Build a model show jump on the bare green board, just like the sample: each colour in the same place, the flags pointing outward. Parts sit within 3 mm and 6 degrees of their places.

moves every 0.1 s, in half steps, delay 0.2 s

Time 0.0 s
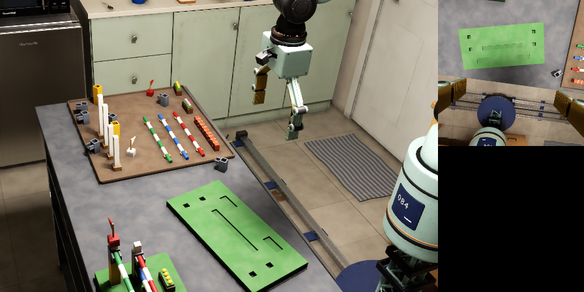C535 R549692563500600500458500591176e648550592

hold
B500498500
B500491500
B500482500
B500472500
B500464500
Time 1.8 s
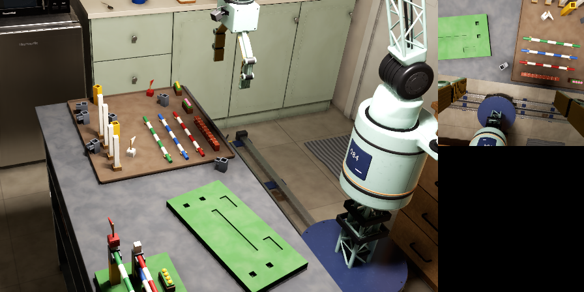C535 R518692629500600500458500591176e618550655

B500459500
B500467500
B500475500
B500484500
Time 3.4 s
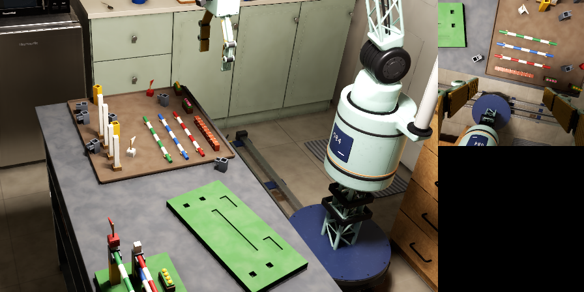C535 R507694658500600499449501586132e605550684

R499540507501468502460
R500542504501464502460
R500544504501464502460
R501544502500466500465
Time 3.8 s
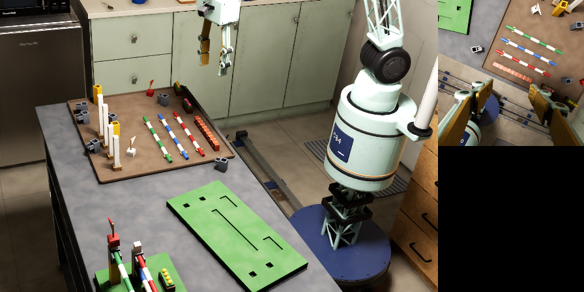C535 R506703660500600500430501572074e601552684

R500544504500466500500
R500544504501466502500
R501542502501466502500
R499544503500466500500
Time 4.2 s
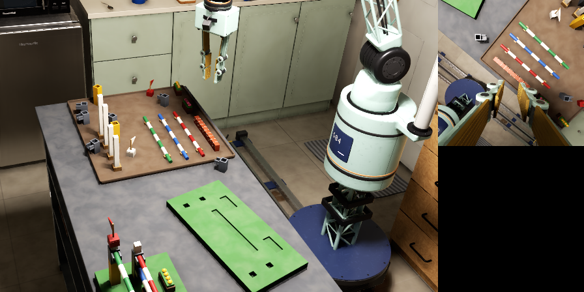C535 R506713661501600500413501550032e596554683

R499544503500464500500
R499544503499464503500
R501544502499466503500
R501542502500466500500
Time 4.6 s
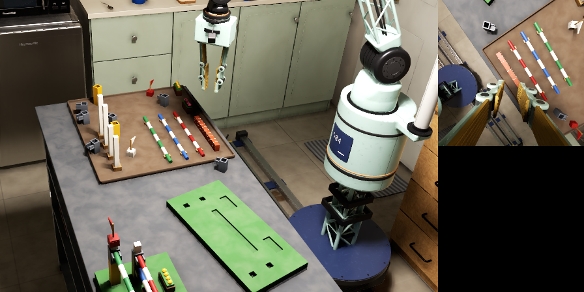C535 R506723661501600500403501524032e590557681

R500542500500466500500
R500544500501466502500
R501544502501466502500
R500544500500466500500
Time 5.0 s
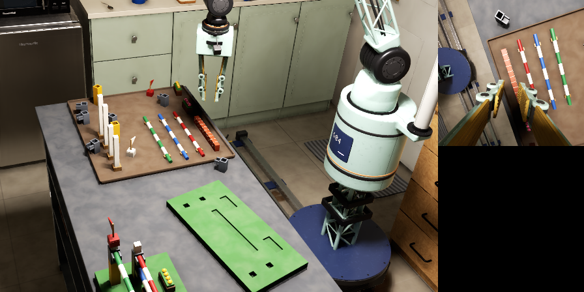C535 R506734662500600500400500494032e582561680

R498542501498468501500
R500536500499472503500
R501534502501474502500
R500532500501480502500
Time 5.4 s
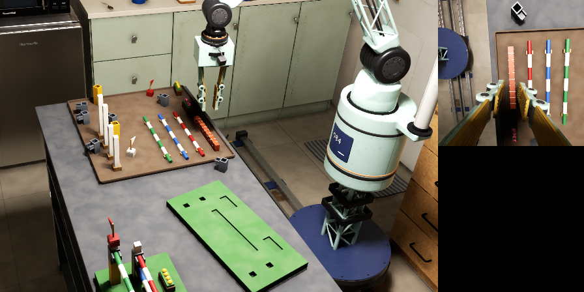C535 R506742662501600500404501473032e577564679

R500532500500486500500
R500528500500492500500
R500520500
hold
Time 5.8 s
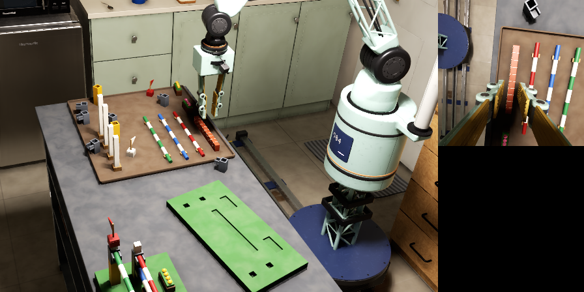C535 R506749662501600500409501459032e572568677

R500502500
R500500500500498500500
hold
R500500500
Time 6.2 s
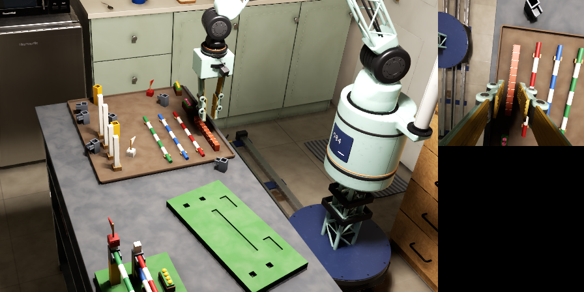C535 R506751662500600500409500459032e570569677

R500502500
R497514499
R494526496
R495542498
R499550498
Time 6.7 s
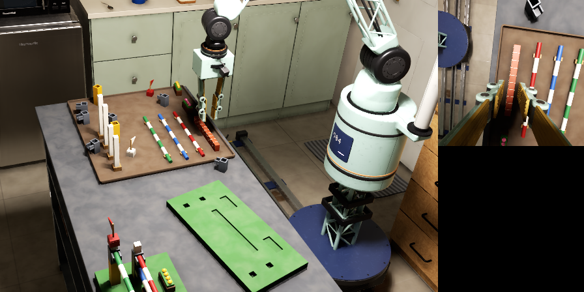C535 R506752662500600500409500458032e569570677

R500552500
R500544500
R501534502
R500524500499500503500
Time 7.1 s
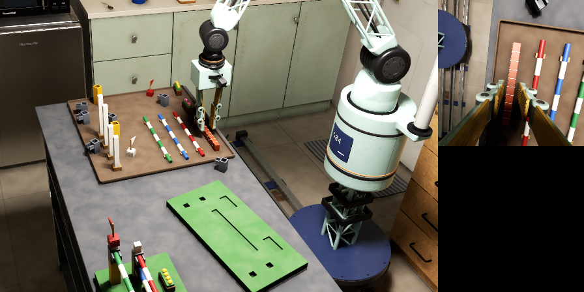C535 R505763661501600501409501458032e562576675

R502512499
hold
R500500500
R500500500500500500477
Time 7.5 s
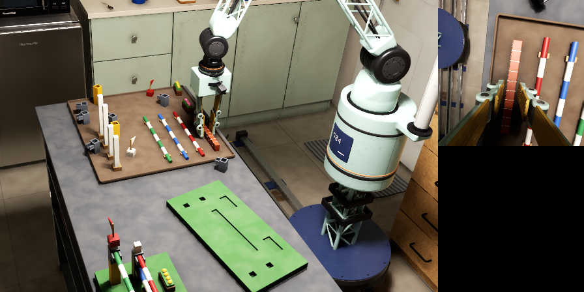C535 R505768661500600500409500458032e558579674

hold
hold
hold
hold
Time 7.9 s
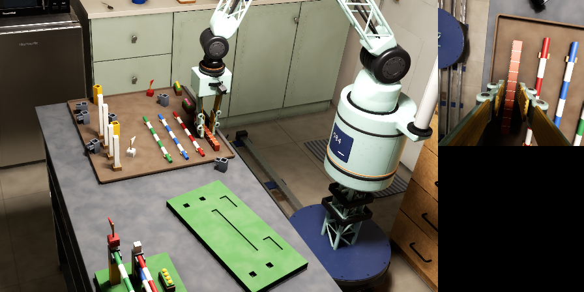C535 R505768661500600500409500458025e558579674

hold
hold
hold
R500482500
R500464500
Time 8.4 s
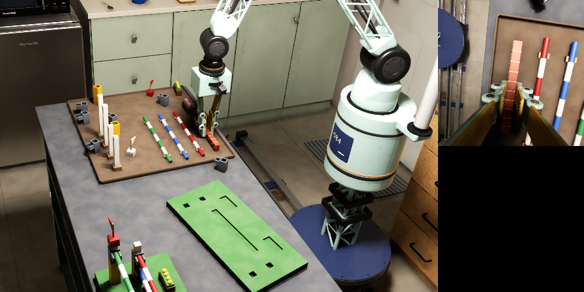C535 R505768661500600500409500458017e558579674

R502446495
R502438484
R509436462500498500500
R511444437
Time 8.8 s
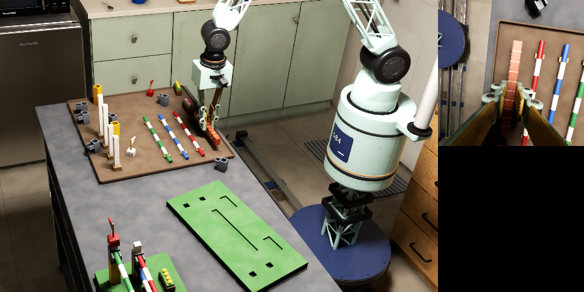C535 R505760660499600500409499458017e563574675

R518456415498496501500
R521468401496494501500
R522478394494492502500
R522486392494494500500
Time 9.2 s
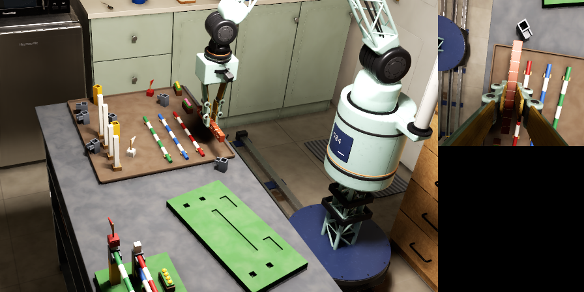C535 R508748645498600500410498456017e574568669

R522492392494494500500
R522494392492494501500
R522498392493494503500
R524500393493494503500
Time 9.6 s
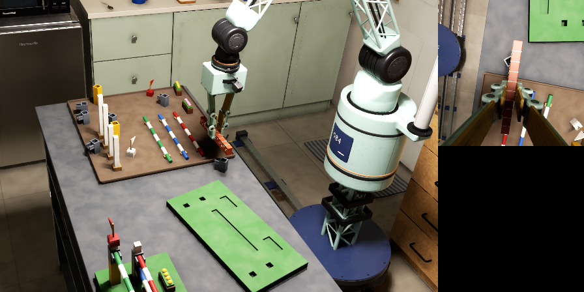C535 R514745619496600498413496452017e581567655

R523502392493494503500
R522504392493492503500
R521506390493492503500
R523506390493494503500
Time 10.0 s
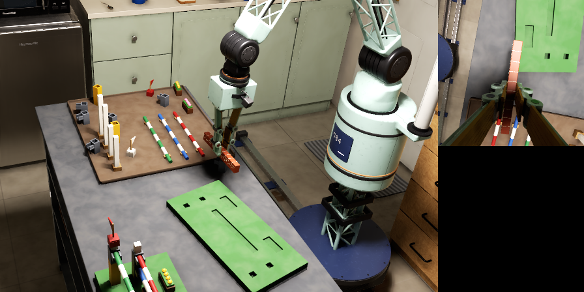C535 R518745598494600496415492448017e584569646

R523508392493494503500
R522510392493494503500
R522512392493494503500
R522514392493494503500
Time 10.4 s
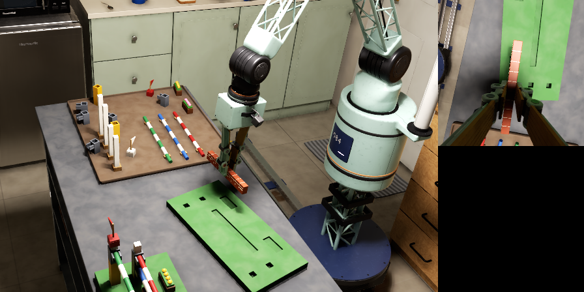C535 R523746575491599494417489445017e587572633

R520518395493494503500
R521522401494494502500
R518526415494494502500
R516530431
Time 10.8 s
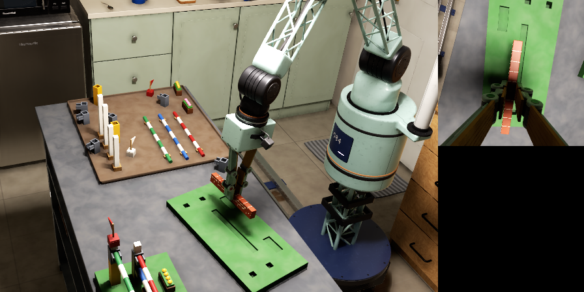C535 R527749551490599492420487442017e590578620

R509534453
R505536474
R501532491
R499524498
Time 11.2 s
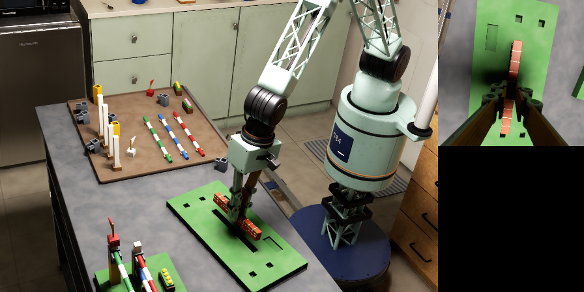C535 R531756538489599490421486440017e590585610

R498510501
hold
hold
hold
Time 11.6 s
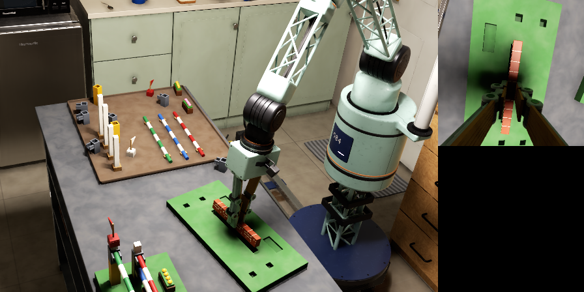C535 R530760538489599489421485440017e589588608

R500504500
R500508500
R500510500
R500510500
R500510500
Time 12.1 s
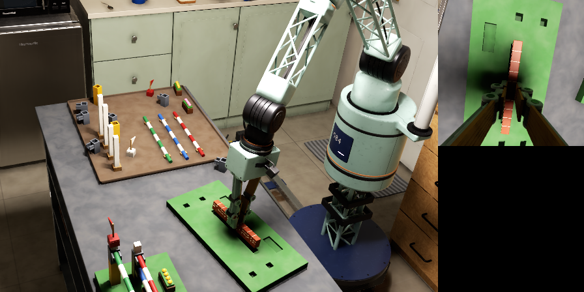C535 R530761537489599489421485440017e588589608

R500510500
R500510500
R501508502
hold
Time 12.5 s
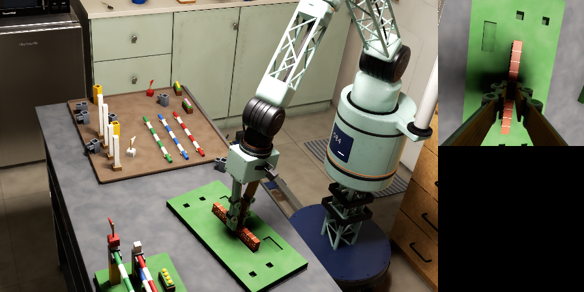C535 R530764537489599489421485440017e587590606

R500500504
R498502505503500497500
R496504501510500492500
R497506497514500488500
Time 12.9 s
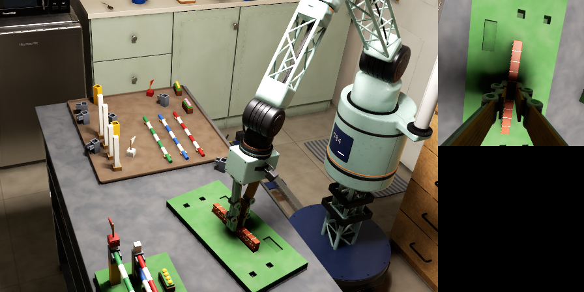C535 R530764538489599489421485440017e587590606

R497508497516500487500
R497508497511500489500
R499510496
R500506500
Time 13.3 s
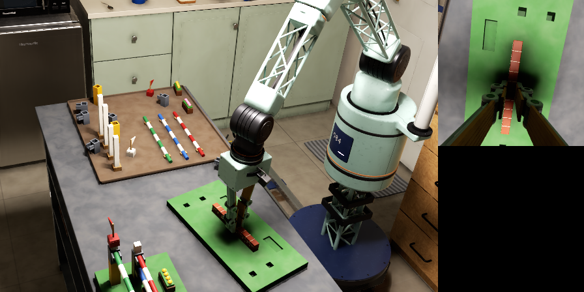C535 R530765537499600500420499439017e584596603

hold
hold
R500500500500500500500
hold
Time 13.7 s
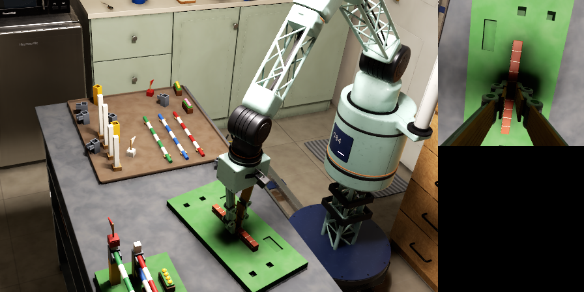C535 R529766537499600500420500439017e583597602

hold
hold
hold
R499500498500500500515
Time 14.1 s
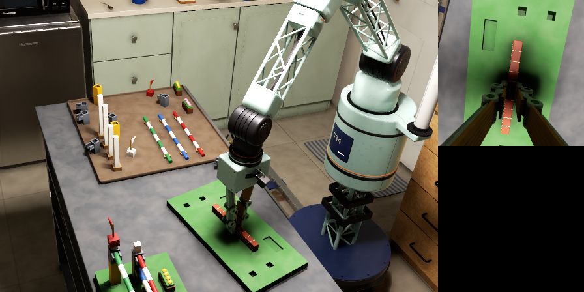C535 R530766537499600500420499439017e583597602

R500500500500500500507
hold
hold
hold
hold
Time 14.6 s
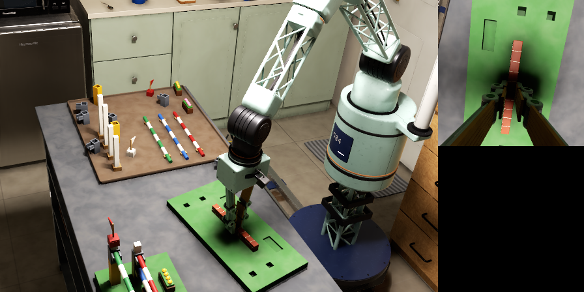C535 R529766537499600500420499439017e583597602

hold
hold
R500496500
R499484498
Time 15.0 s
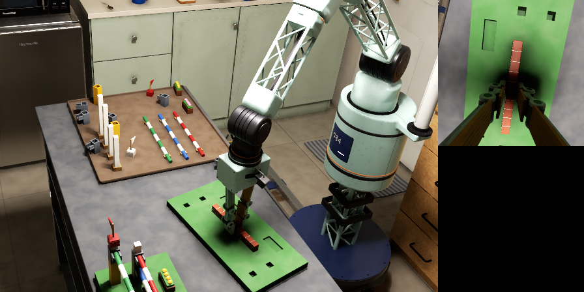C535 R529766537499600500420499439024e583597602

R501472497
R502466499
R500468504
R495474515
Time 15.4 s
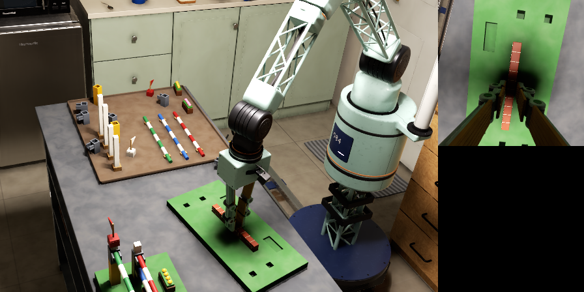C535 R530762537499600500420499439024e584596603

R490482530501500497514
R486488551
R481488572
R476488591500502500500
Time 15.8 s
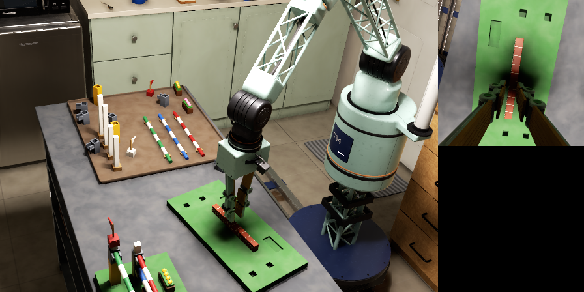C535 R528756542500600500420500439024e585592607

R472492602500504500500
R471496606502506499500
R471496606
R471496604504504500500
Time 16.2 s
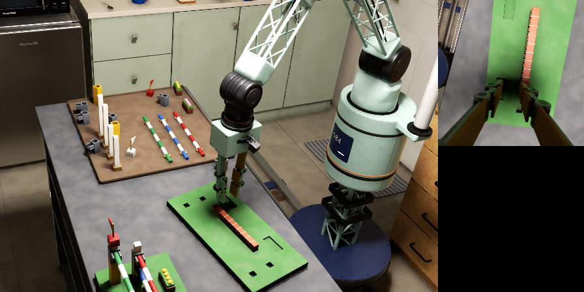C535 R522754565500600499419499442038e581583622

R473498605504504500500
R471498604504504499500
R471498604504504499500
R471500606504504500500
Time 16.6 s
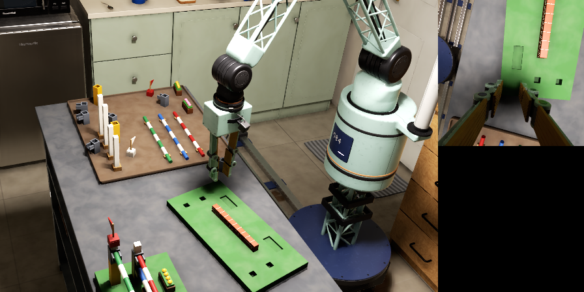C535 R516754589500600499417499444038e577578635

R471500606504506500500
R471500604
R471500604504504500500
R471500604503504501500
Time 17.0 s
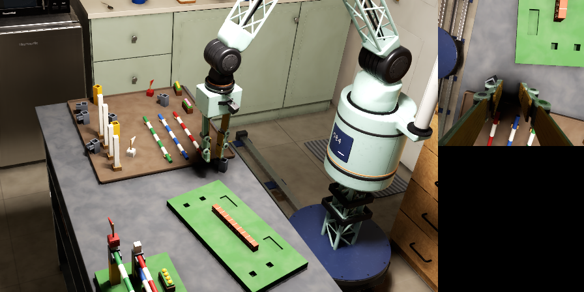C535 R510754612500600499415500447038e572575648

R471500606503504501500
R471502606504506500500
R471500604504506500500
R471500604504504500500
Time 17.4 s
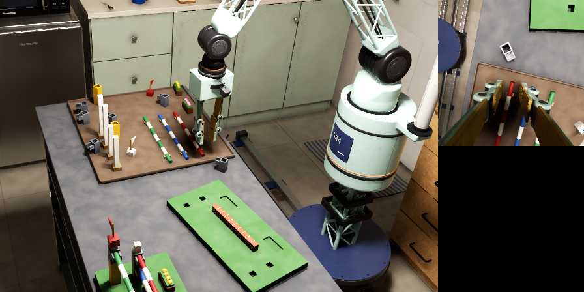C535 R504754633500600498414499449038e569574659

R471500606504504500500
R471502604504504500500
R471502604504504500500
R471500604504506500500
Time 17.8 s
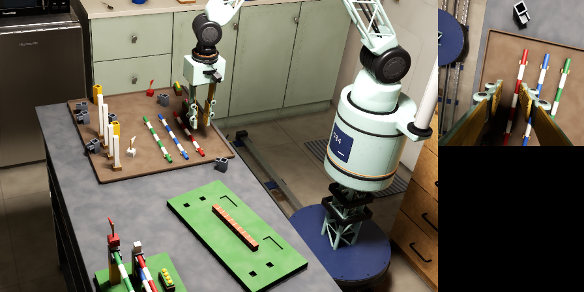C535 R498754656500600498412500452038e565573672

R471500606
R471500604503504501500
R471500600503504503500
R474500590505504502500
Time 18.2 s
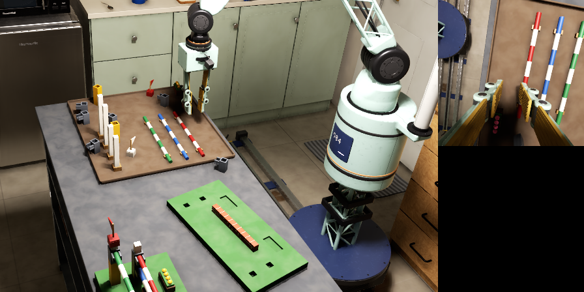C535 R492754679501600498411500455038e561574686

R479502577
R481502561
R486500546
R491500532
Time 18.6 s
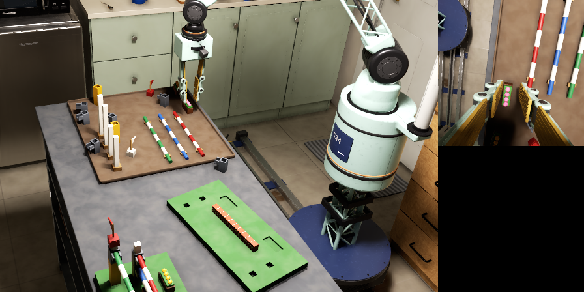C535 R487754698500600499410500457038e559576698

R495502519
R497500508
hold
hold
